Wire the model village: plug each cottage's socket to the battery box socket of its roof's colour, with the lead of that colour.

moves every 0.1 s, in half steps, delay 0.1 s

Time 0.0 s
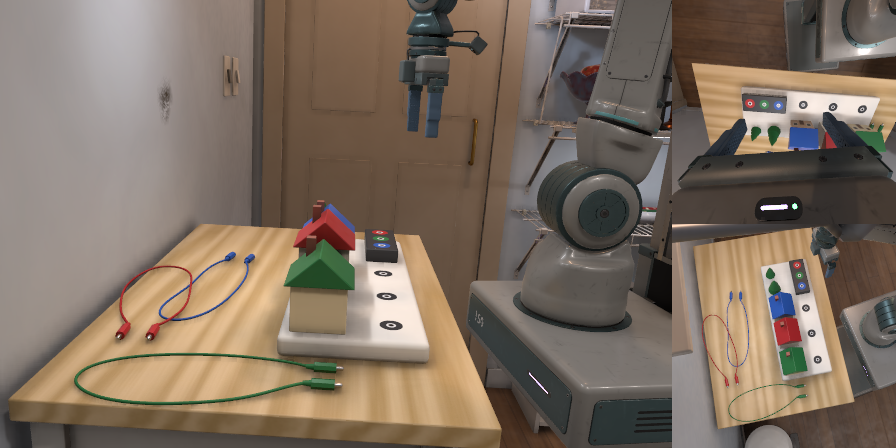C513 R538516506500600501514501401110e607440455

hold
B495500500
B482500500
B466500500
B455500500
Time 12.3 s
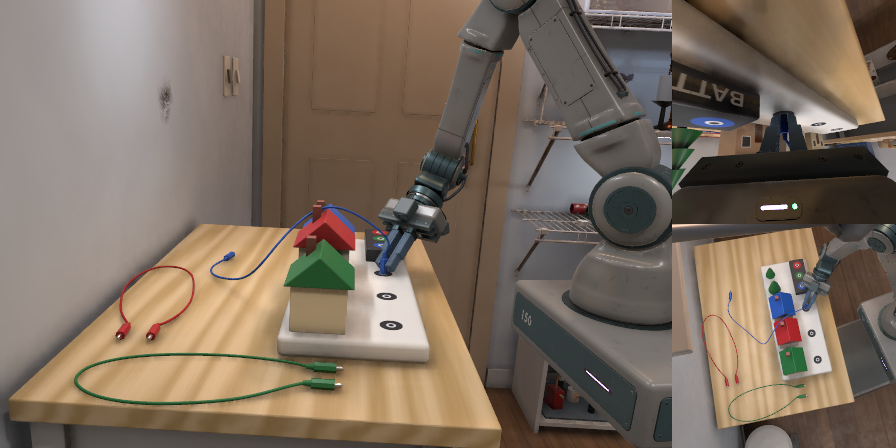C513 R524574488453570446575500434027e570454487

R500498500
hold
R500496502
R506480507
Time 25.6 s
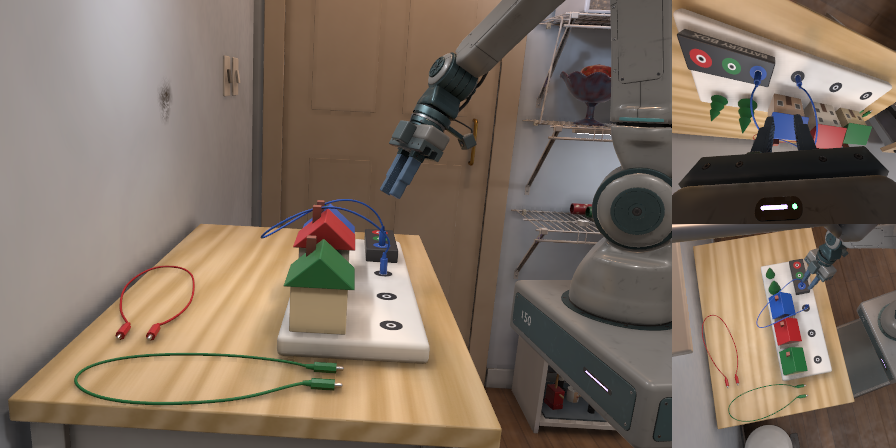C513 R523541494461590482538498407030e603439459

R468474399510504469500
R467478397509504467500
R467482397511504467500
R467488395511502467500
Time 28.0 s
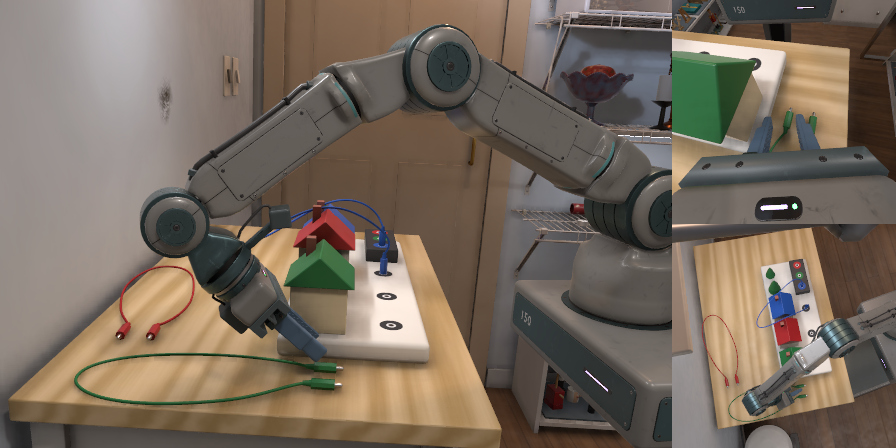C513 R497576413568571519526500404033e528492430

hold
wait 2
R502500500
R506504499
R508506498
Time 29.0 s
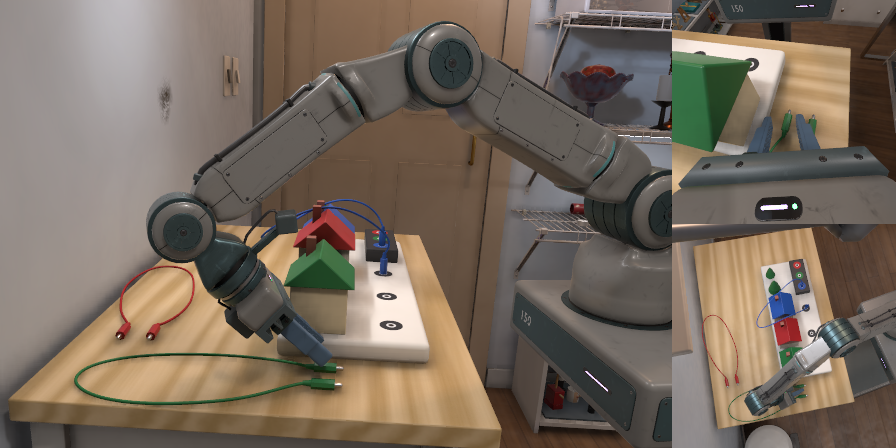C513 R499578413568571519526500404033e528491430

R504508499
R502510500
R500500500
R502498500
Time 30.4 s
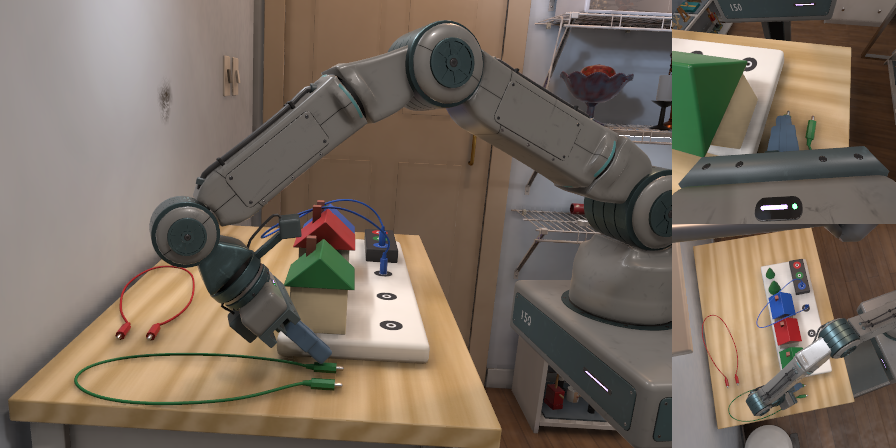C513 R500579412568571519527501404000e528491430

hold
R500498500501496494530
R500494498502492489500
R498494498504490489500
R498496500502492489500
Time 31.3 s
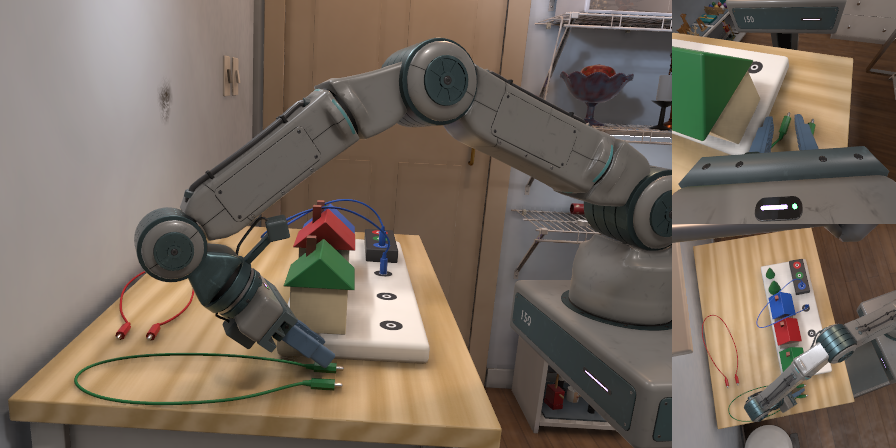C513 R499578412572564525533500406030e527496427

hold
R500502502
R502506502
R504510501
R502510502
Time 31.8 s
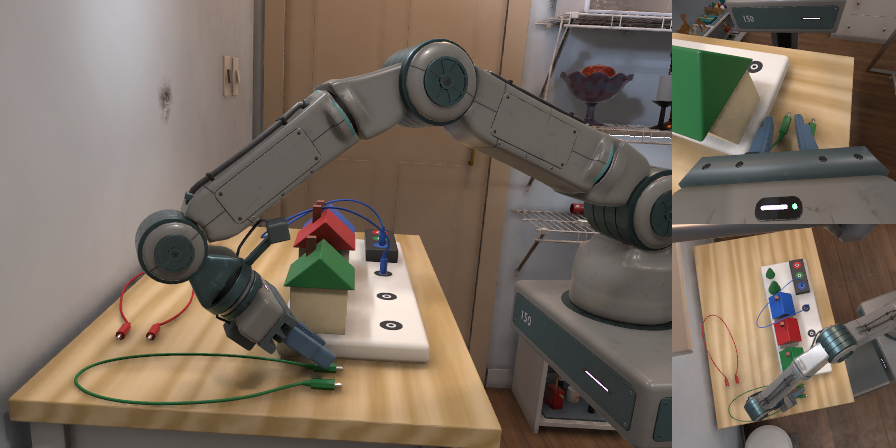C513 R500578412572564525533500406030e527496428

R502510500
R500512500
R500512500
R500512500
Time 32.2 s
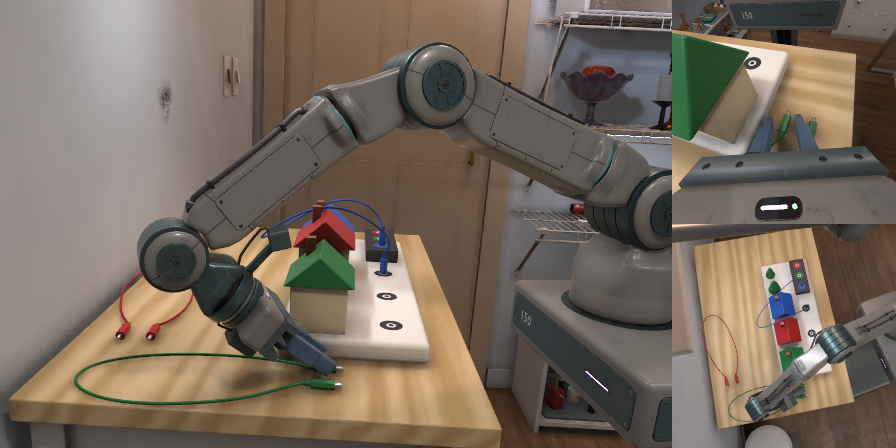C513 R500581412572564525533500406030e526497427

R500512500
R500512500
R500500500
hold
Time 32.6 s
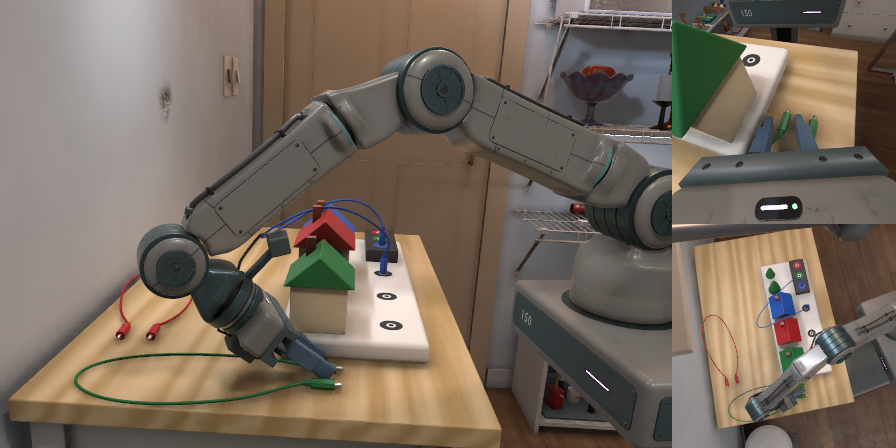C513 R500582412572564526533500406030e526498427

hold
hold
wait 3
R500502502500500500470
hold
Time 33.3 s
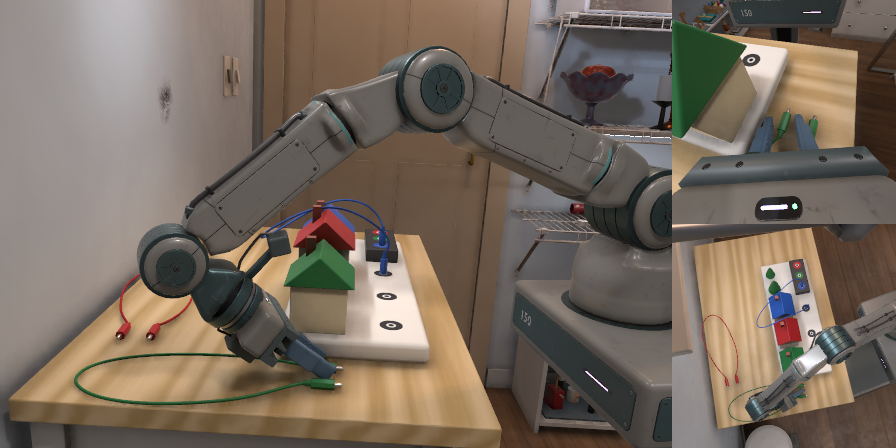C513 R500582412572564525533500406030e526498427

hold
hold
hold
hold
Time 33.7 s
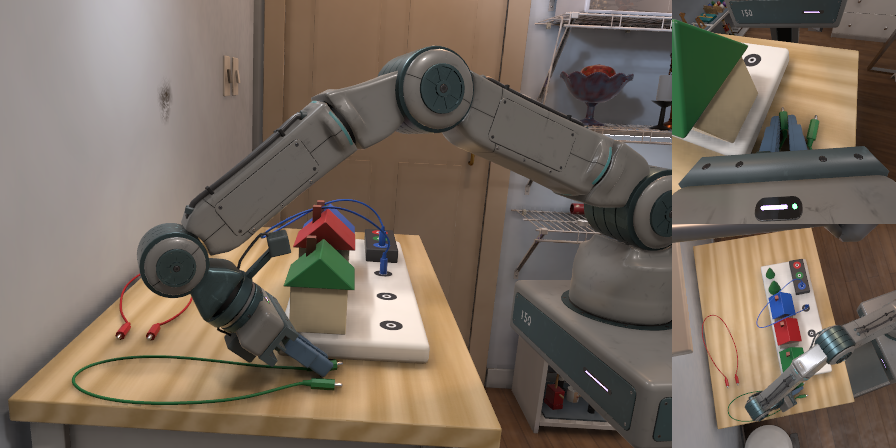C513 R500582413572564525533500406012e526498427

R501486496496498501500
R501468494495498505500
R500444492486494513500
R501432494480488521500
R505424495477486526500
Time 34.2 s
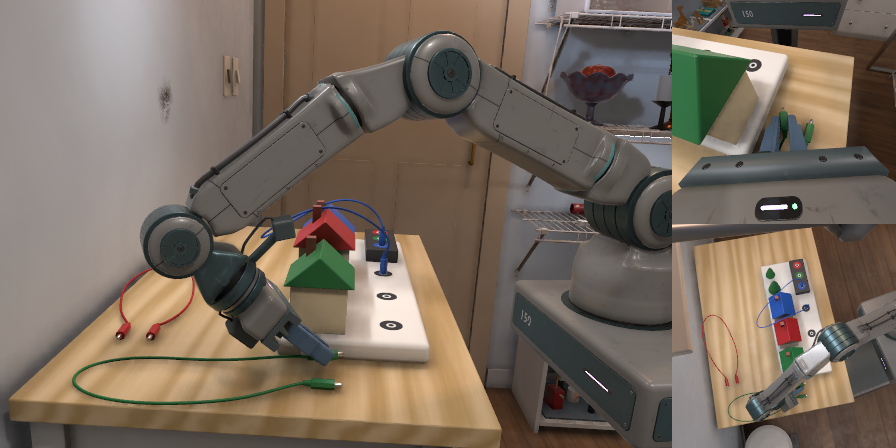C513 R500576411569568524535497406012e529491428

R507424496475486526500
R508424500475486526500
R509426504475486526500
R513426503475486526500
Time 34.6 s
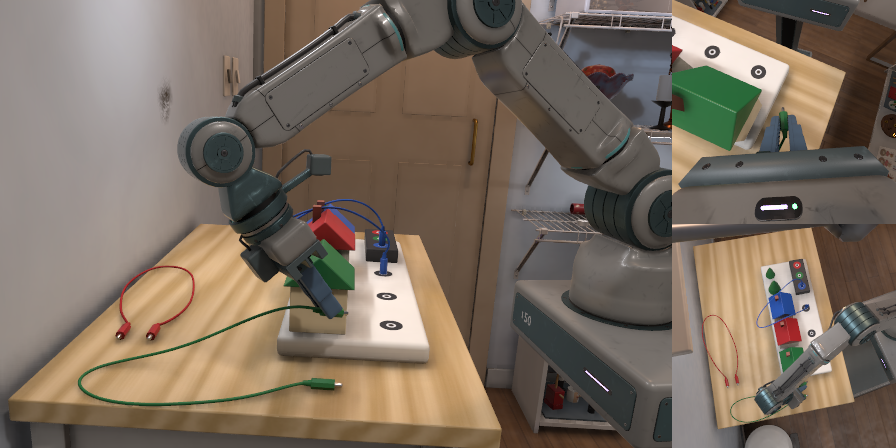C513 R501561411552583517546489412012e541471434

R515426505475486526500
R518426508475486526500
R521428514475486526500
R527436521475486526500
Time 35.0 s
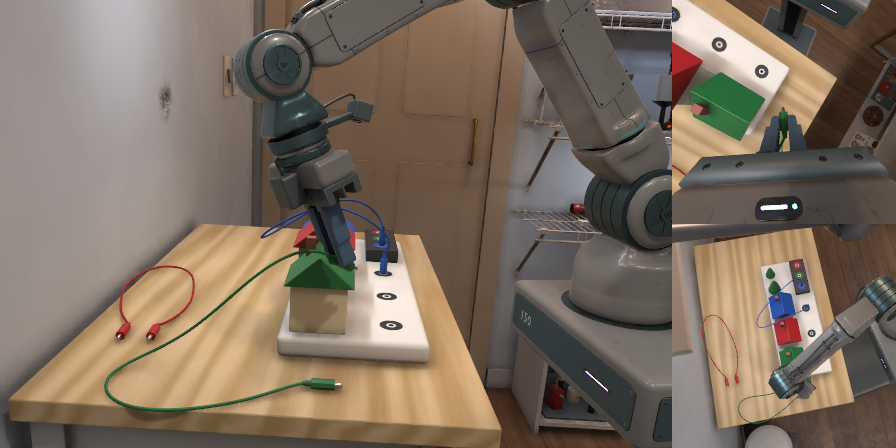C513 R504545412534594506557484419012e557455442

R533444530475486526500
R541458540475486526500
R547474547475486526500
R550494552475486526500
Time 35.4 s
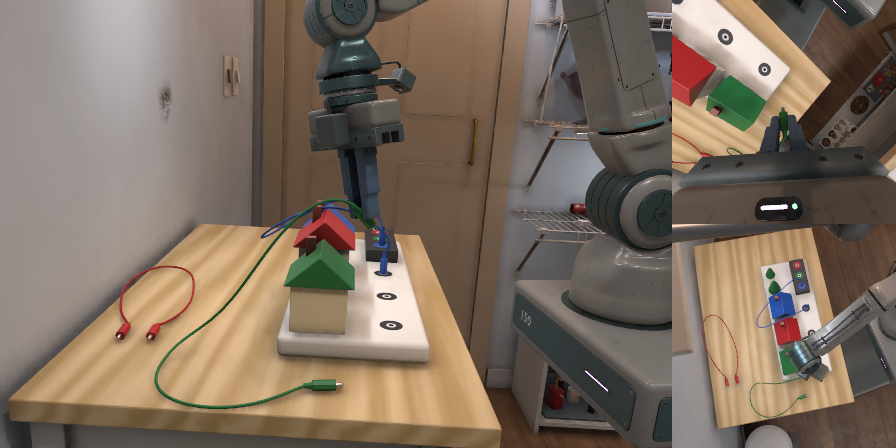C513 R512533419513599489570483430012e585442451

R546510553475486526500
R537532549475486526500
R527550539475484526500
R514564528475484526500
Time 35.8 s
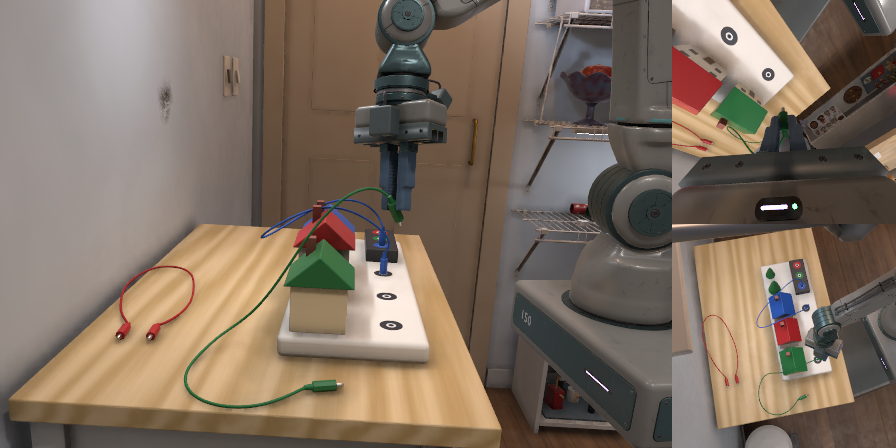C513 R521537429496596472579486441012e601439452

R504568518475484526500
R499572513473486526500
R498574509475486528500
R497574507475486528500
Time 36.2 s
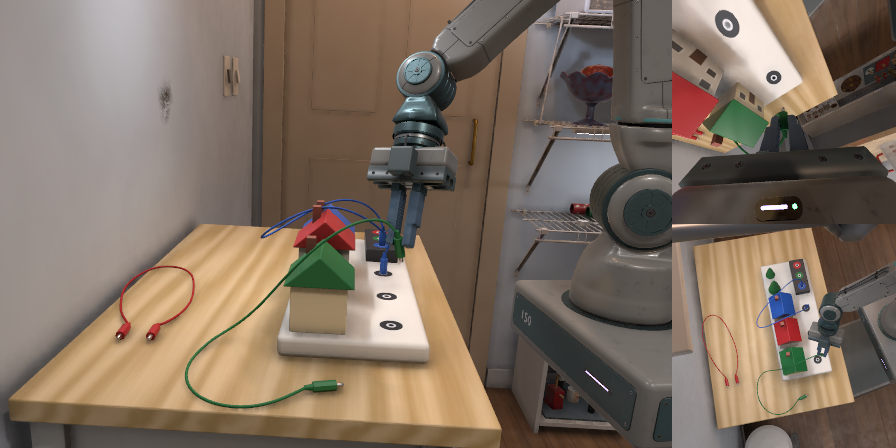C513 R522552432483587454587492452012e594440456

R499570504479486525500
R497558503485492518500
R498540500492496510500
R500520500
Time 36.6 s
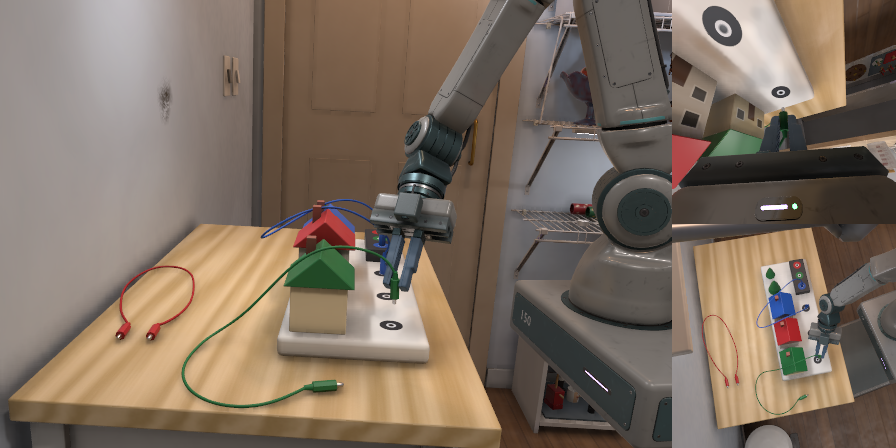C513 R522565433474577442591499459012e580444462

R500508500
hold
hold
hold
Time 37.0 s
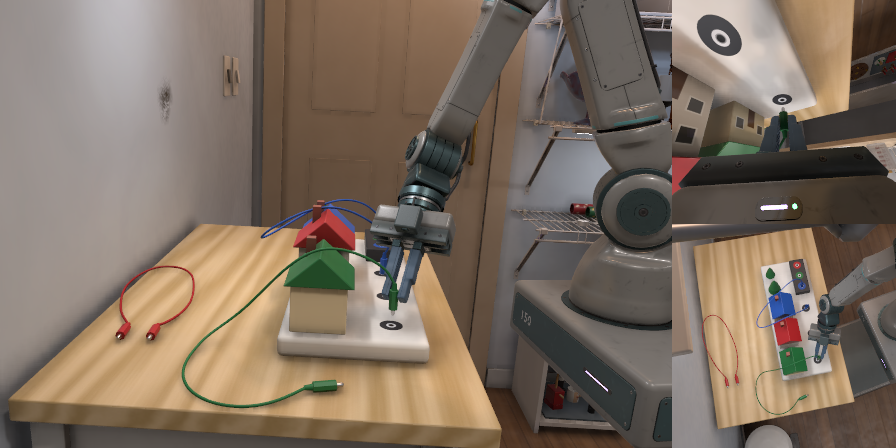C513 R522567433474576441591500459012e578444463

R500506500
R500512500
R500516500
R500516500
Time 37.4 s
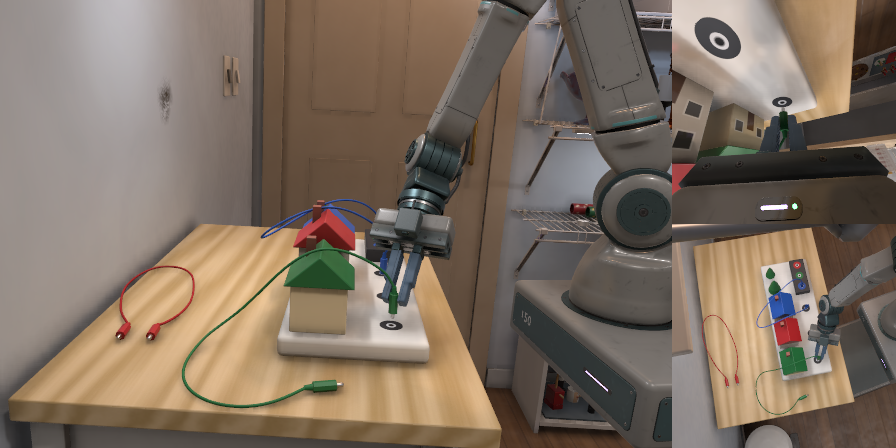C513 R522569433474576441591500459012e577445464

R500516500
R500516500
R500516500
R500518502
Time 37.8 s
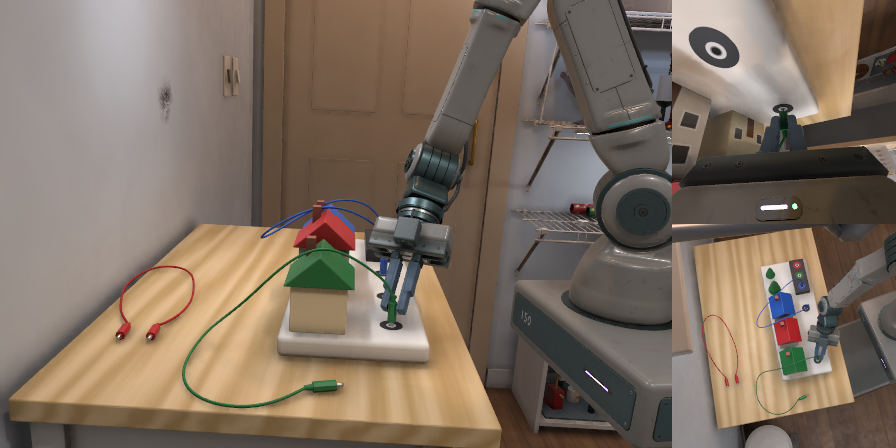C513 R522572433474576441591500460012e573447465

R500522502
R500524502
hold
hold
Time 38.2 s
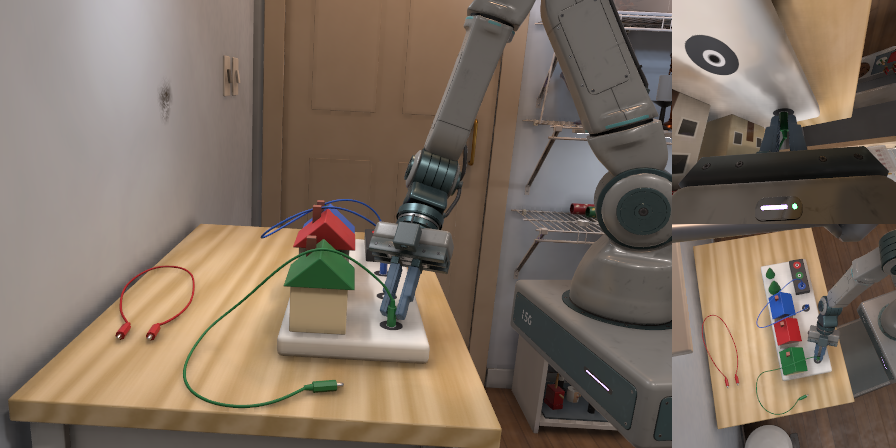C513 R522573433473575439592501460012e571448467

R502510500505500497500
R502502500505500497515
hold
hold
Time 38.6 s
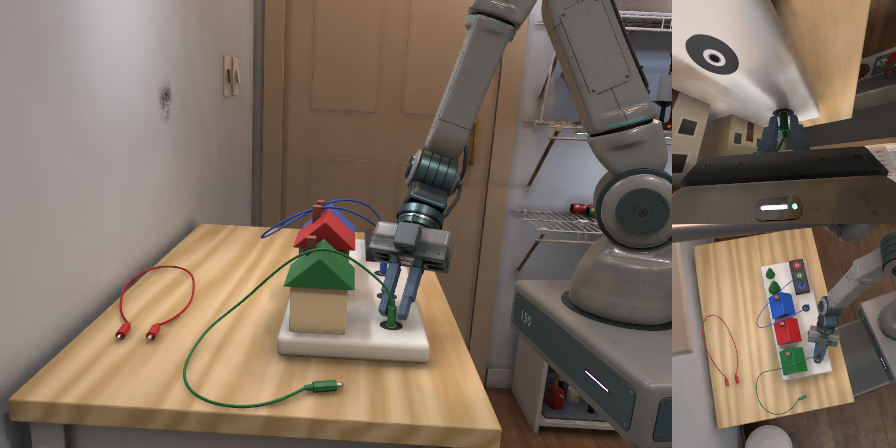C513 R522573433474576440592500460027e572448466

R500500502
R500496502
R502478510503502497500
R506458517507506492500
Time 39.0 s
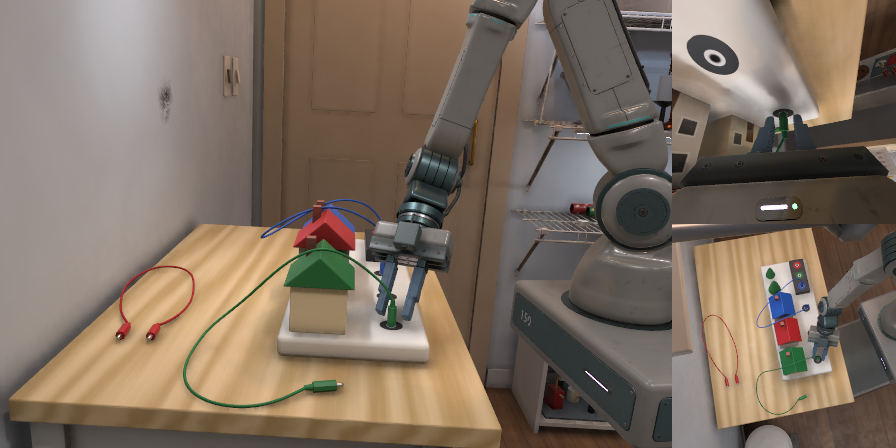C513 R522572434474577442591500459027e574446465

R508438519513510483500
R507428515520514477500
R499424504523518474500
R492424492523518473500
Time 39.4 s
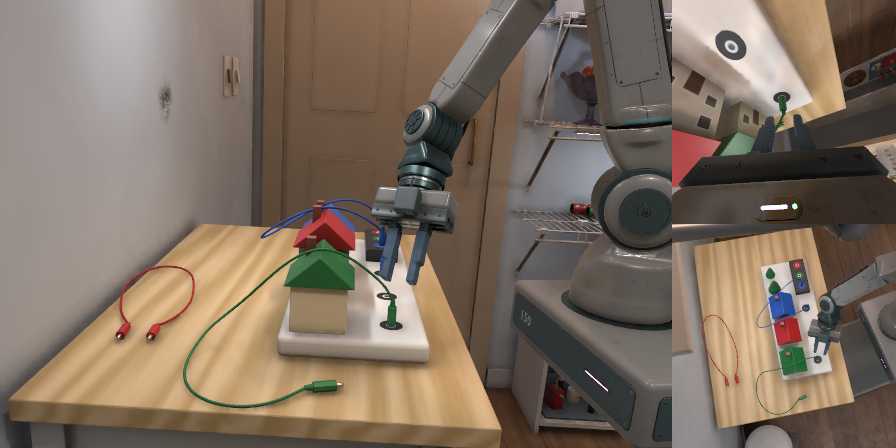C513 R524558437481586454587493450027e592440457

R480430476522518471500
R472438463523520473500
R463450453525520472500
R459462445525520472503
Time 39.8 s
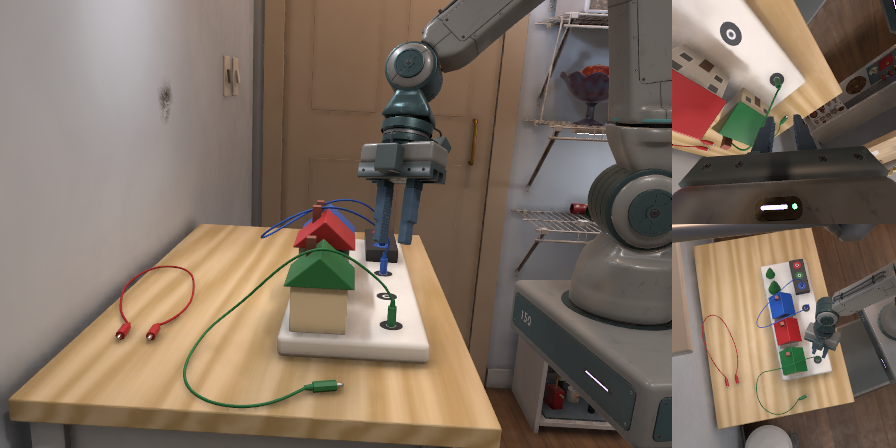C513 R519545431491594468578486439027e596439453

R454474440523520473500
R453482436523520474500
R453488435523518474500
R453496433523518473500
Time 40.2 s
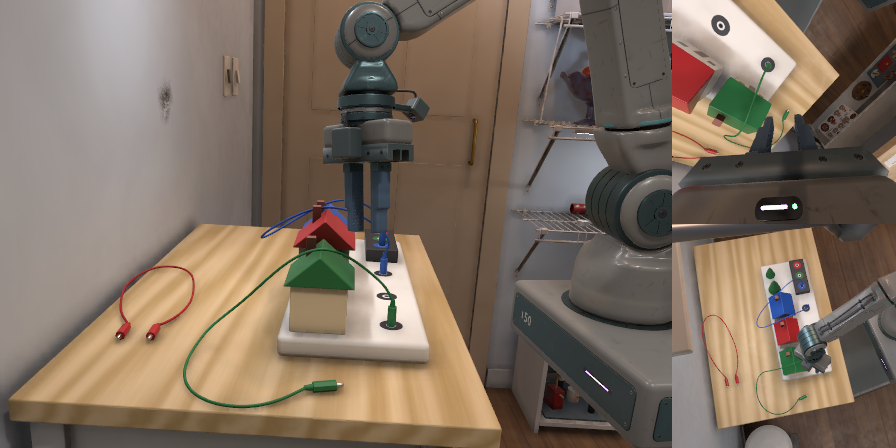C513 R508539417509599486565484426030e579444448

R453506435523520473500
R454518438523520474500
R459534445523518474500
R467552454521518475500
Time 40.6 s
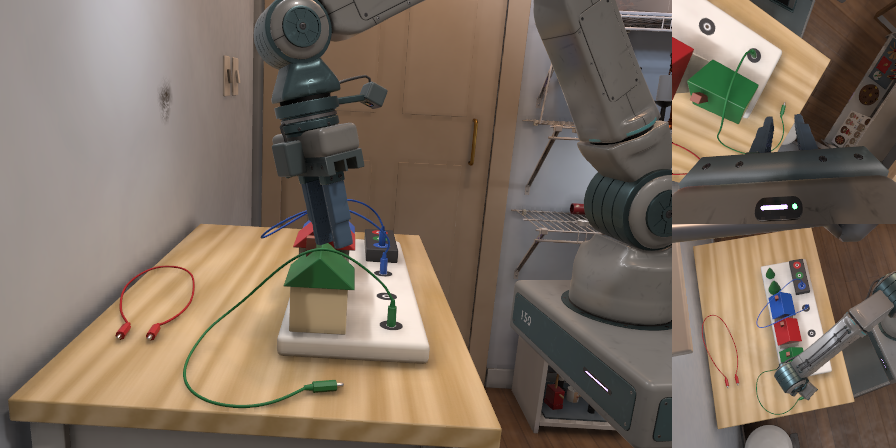C513 R500542406525597499552485416030e563452441

R479568470521518473500
R489576486523518473500
R497580495523518474500
R502582500523518474500
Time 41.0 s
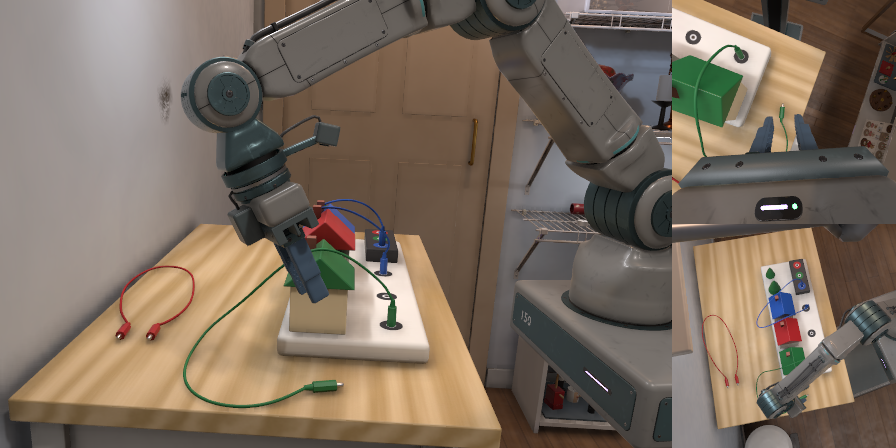C513 R495558400546588510536491407030e541472429

R504580501521518475500
R507578503520516477500
R509564502513512485500
R509546502507506492500
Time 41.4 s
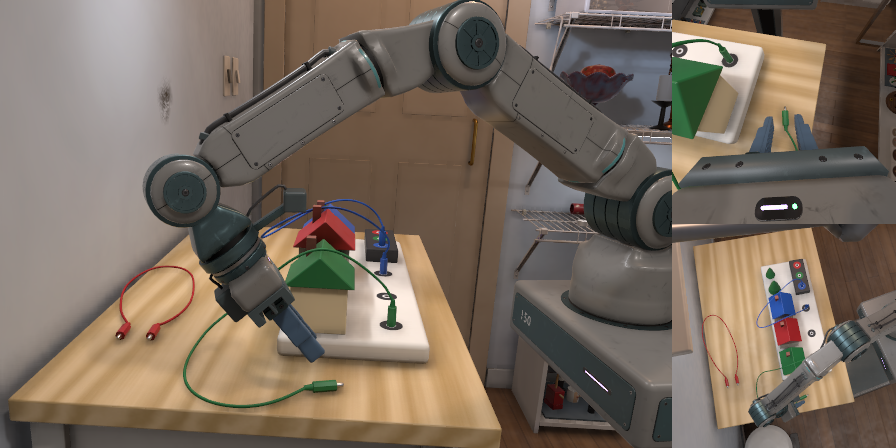C513 R497572400560578515526499403030e533485425

R505522503503502497500
hold
hold
hold
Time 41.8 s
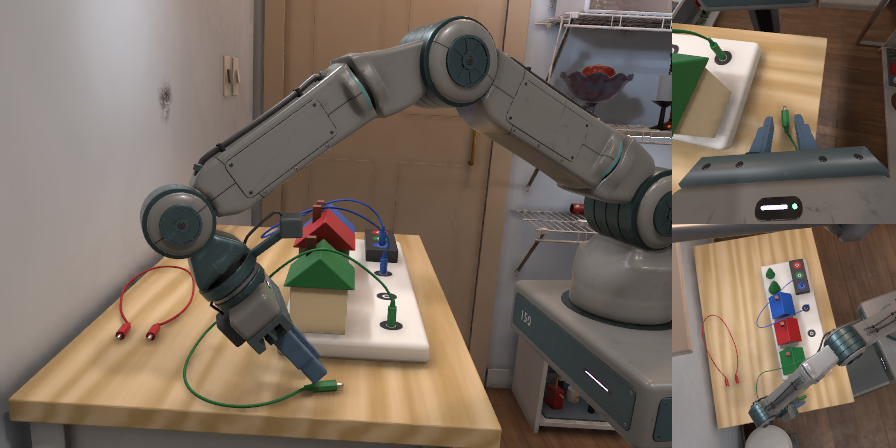C513 R497576401562577516524500403030e531490424

R500500500
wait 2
R502502502
R506504501
R509506502
R508508500
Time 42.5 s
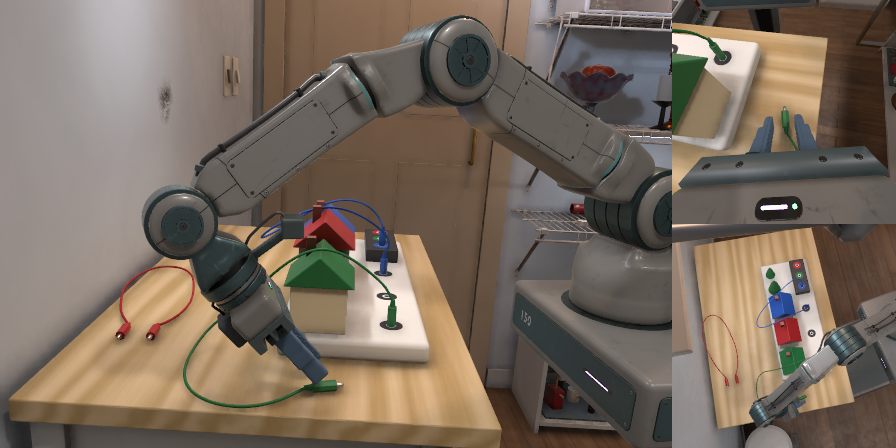C513 R498577401562577516524500403030e531489424

R508508500
R508508500
R506508501
R502510502
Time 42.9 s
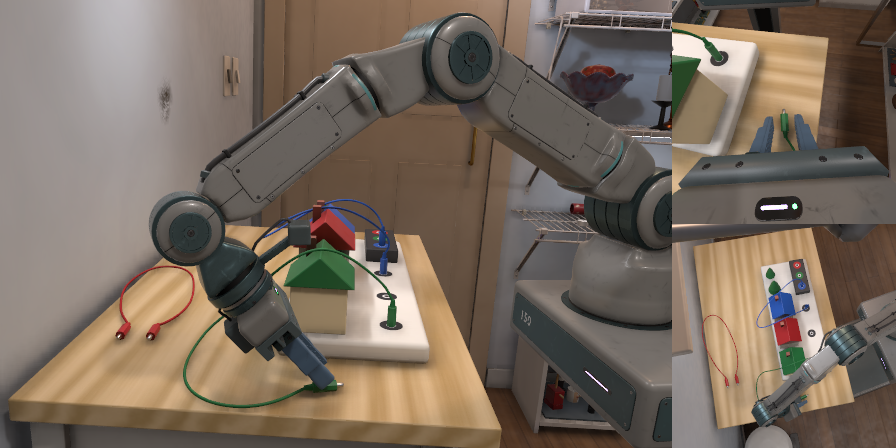C513 R500579401562577516524500403030e532489424

R500512500
R500512500
R500512500
R500512502
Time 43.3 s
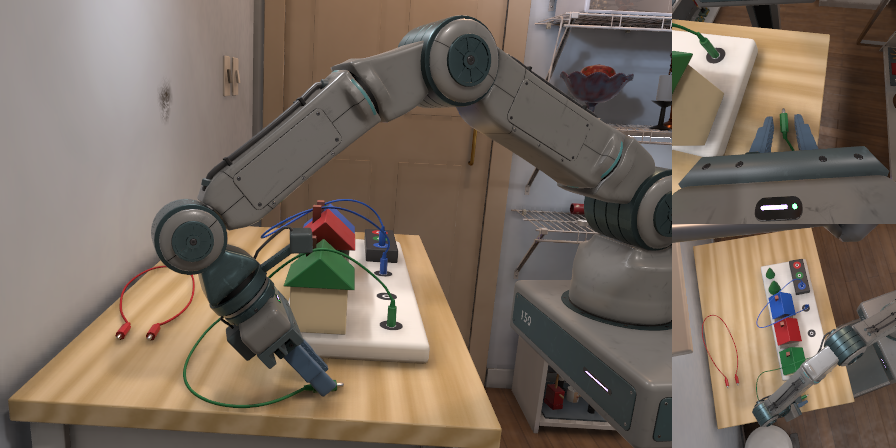C513 R500581401562577516524500403030e531490423

R500512502
R500512500
R500500500
hold
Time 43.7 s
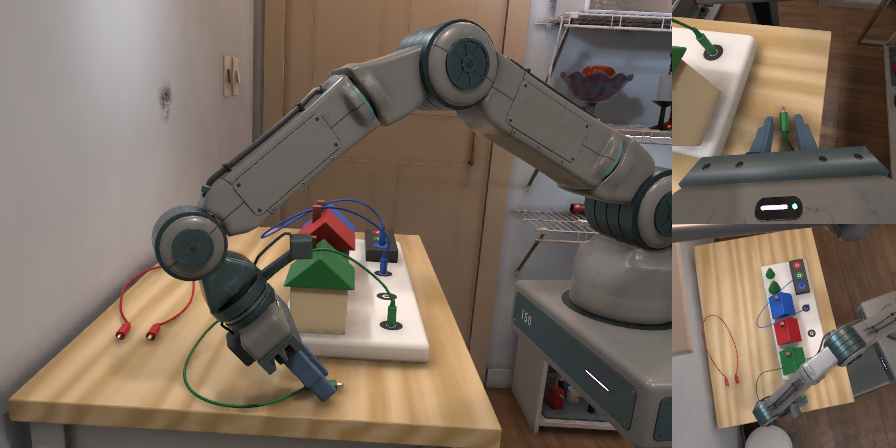C513 R500582401562577516524500403029e531491423

hold
hold
hold
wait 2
R500500500500500500470
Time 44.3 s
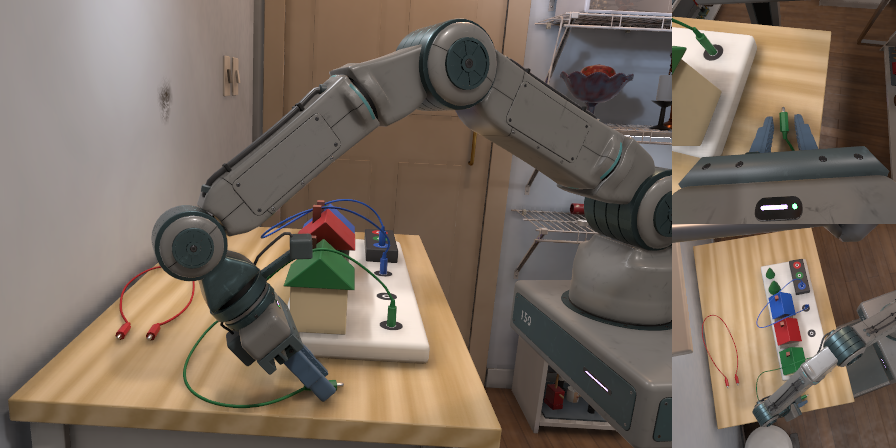C513 R500582401562577516524500403030e531490423

hold
hold
hold
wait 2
R500484500
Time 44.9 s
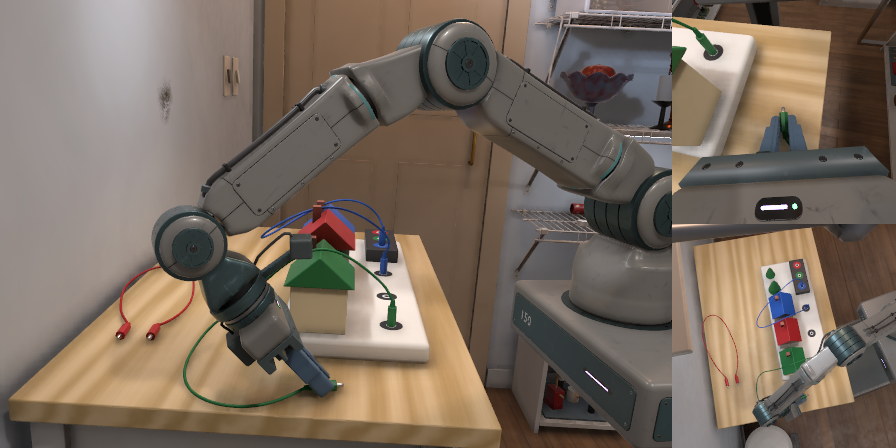C513 R500582401562577516524500403012e531490423

R500464500498500502500
R500432500496500511500
R500410502496500517500
R500394502493500524500
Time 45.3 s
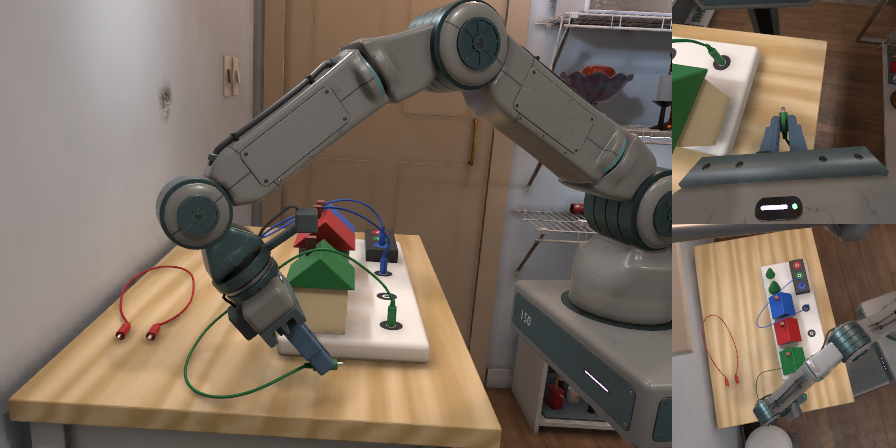C513 R500570401557581514524500403012e536480425

R500390502493500526500
R501388504492500528500
R502392510492500528500
R507400531492500528500
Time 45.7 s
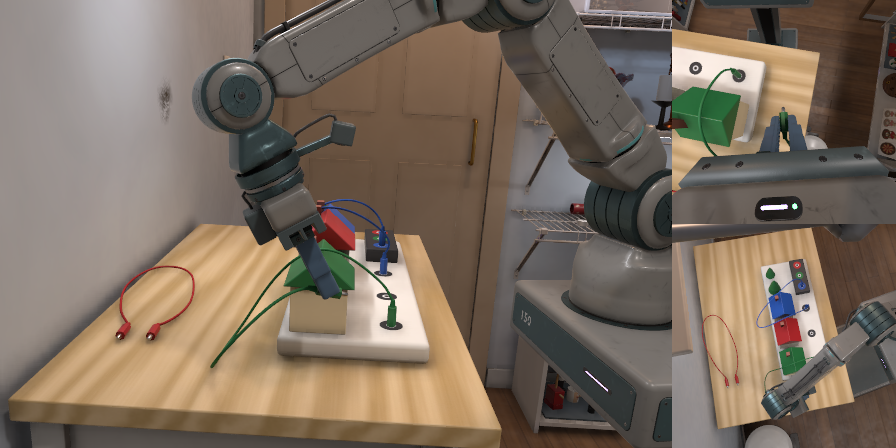C513 R500550401542590510524500403012e547466429

R510414557494500528500
R514436581494500528500
R517460597494502528500
R519480606492502528500
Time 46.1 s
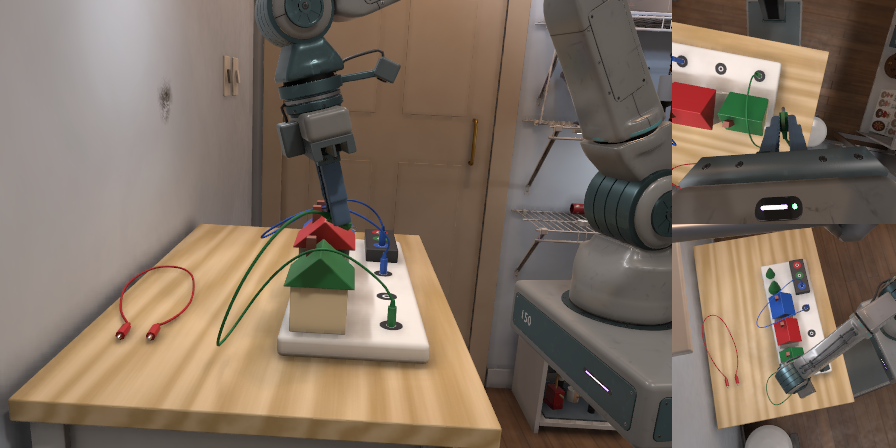C513 R503534414522597506524500403012e565451438

R520492608492500528500
R520498610492500528500
R520500608494500528500
R520500610494500530500
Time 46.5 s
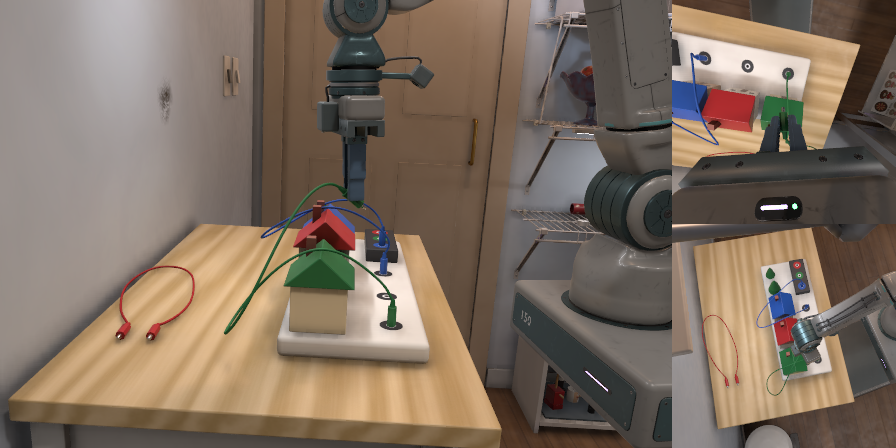C513 R508533440499600499524499403012e589441450

R520500608494500530500
R520500608492500528500
R520500610492500528500
R520502610494500528500
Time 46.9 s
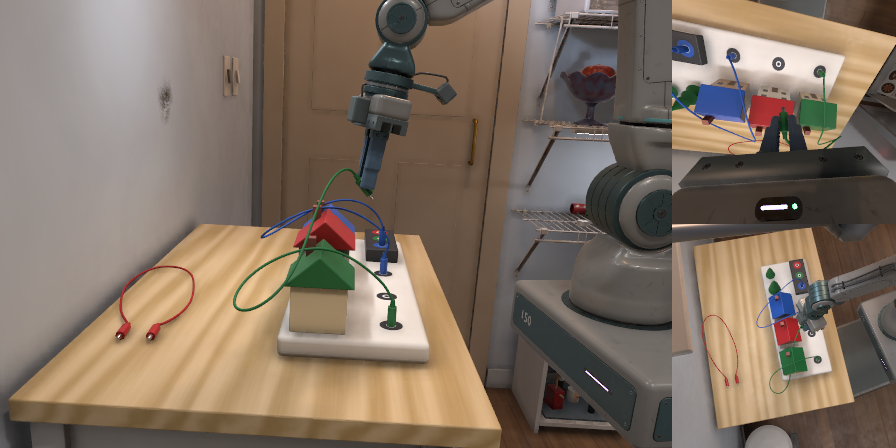C513 R512533462478597494524499403012e604439454

R520504608494502530500
R520510608494500530500
R520514608494500528500
R517520607492500528500
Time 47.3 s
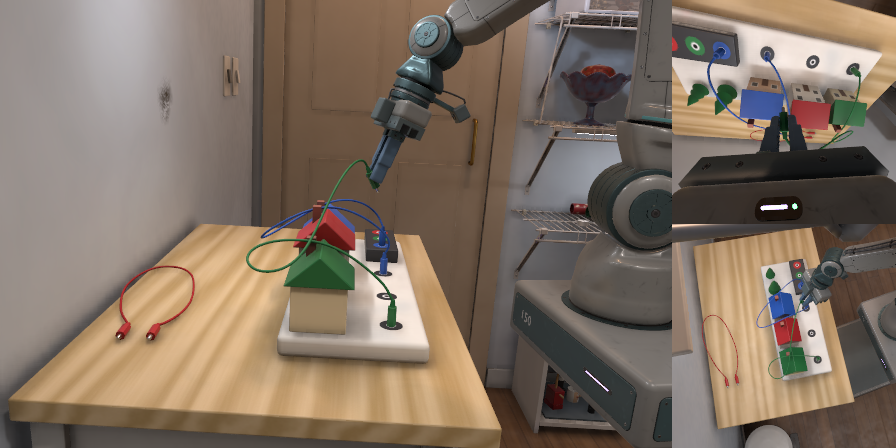C513 R517534485458590490524500403012e610438456

R517526605492500528500
R519532604494500530500
R518536602494500530500
R515544599494500530500
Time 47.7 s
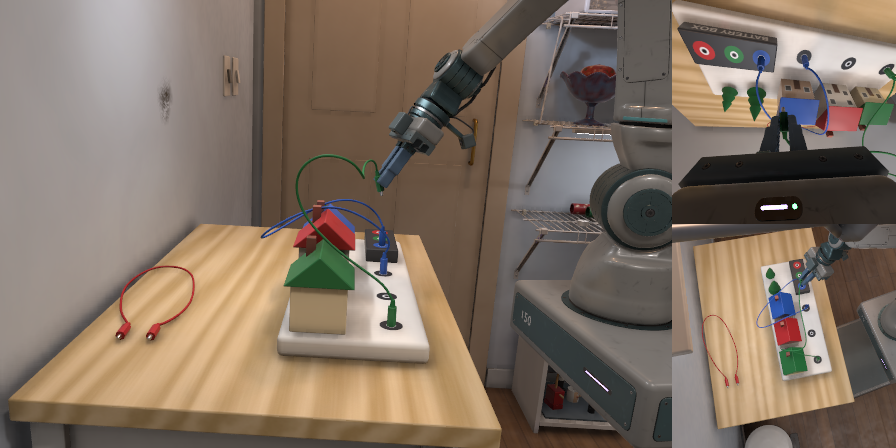C513 R521540504443581486523499403012e603439459

R512554592494500530500
R511570571495500526500
R509580549496500521500
R503568524499500515500
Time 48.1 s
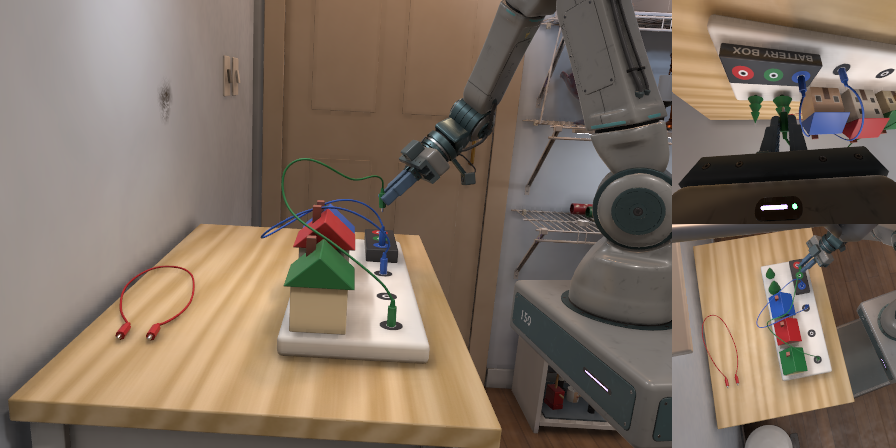C513 R524555521428567482524499403012e578447477

R502548508499500506500
R502522498
R500508498500500500500
hold
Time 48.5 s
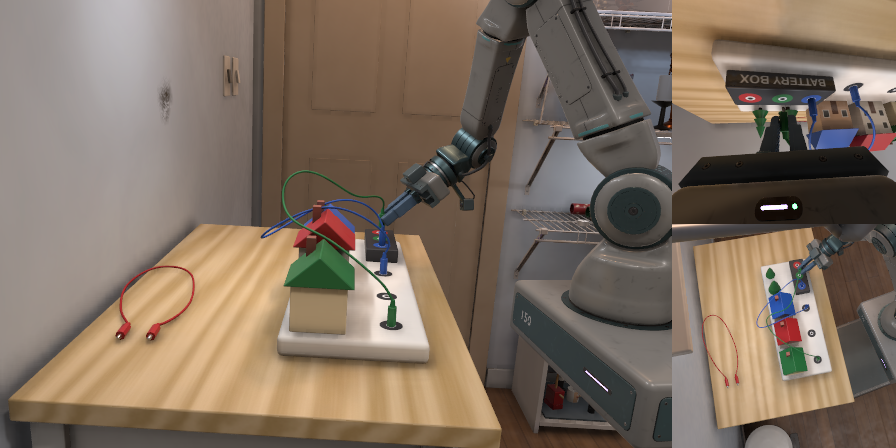C513 R524561522426564482524500403012e573451483

hold
hold
hold
R500504500
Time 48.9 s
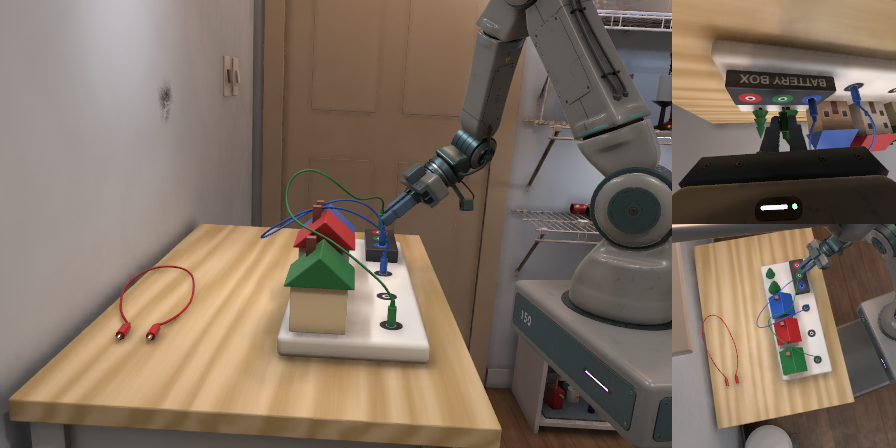C513 R524561522426564482524500403012e573451483

R500510500
R500514500
R500514500
R500514500
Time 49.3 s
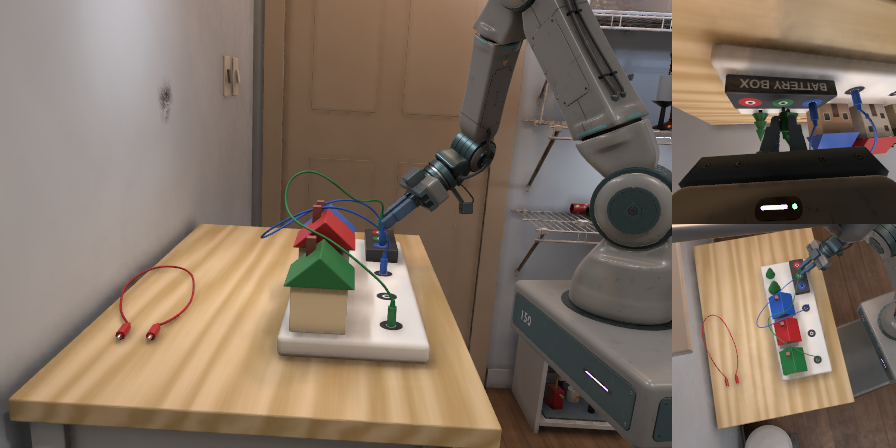C513 R524564522426564482524500403012e571453484

R500514500
R500516500
R502518500
R500522500
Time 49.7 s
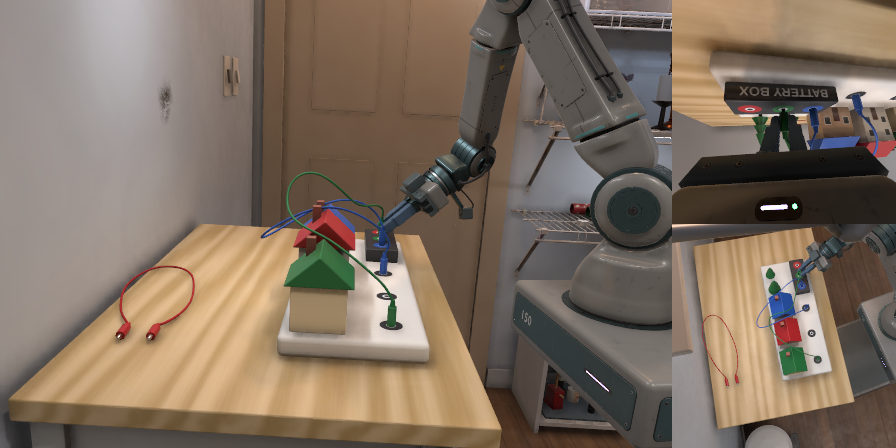C513 R524566522425564482524500403012e570454486

R500524500
R500522500
hold
hold
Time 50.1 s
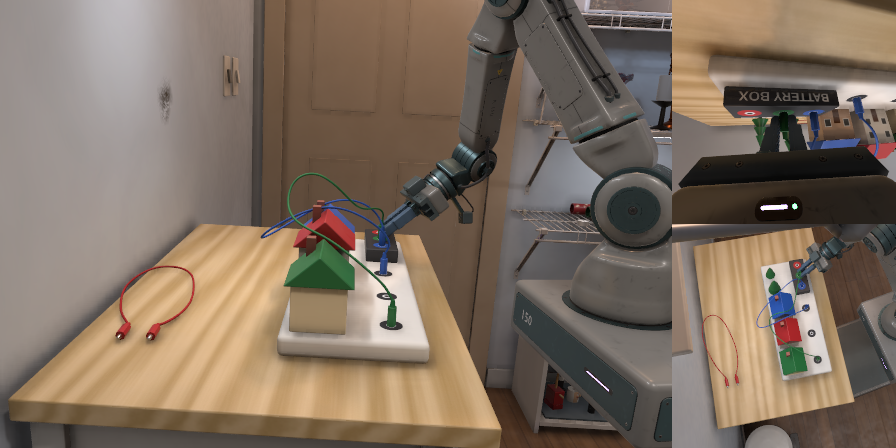C513 R524567522424562482524500403012e568455487

R500510500
R502502500501500494515
hold
R500498500
hold
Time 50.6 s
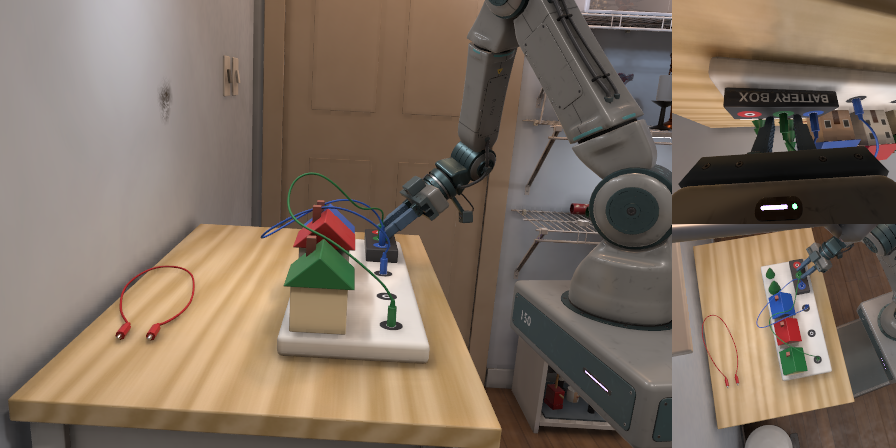C513 R525567522425564482524500403027e569455486

R500494500500502500500
R509480502498502498500
R517458504497504495500
R522432506491510488500
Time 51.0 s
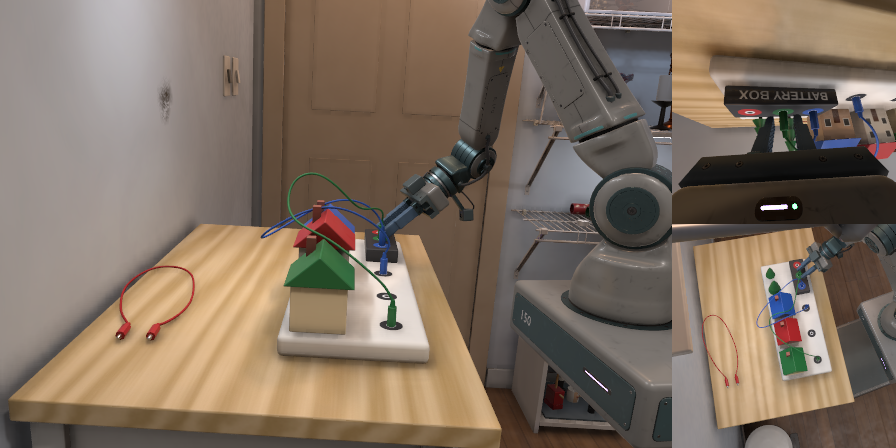C513 R526564523426565482523499403027e573452484

R518414500486518481500
R502412489482522475500
R483418477480522474500
R463430463480522474500
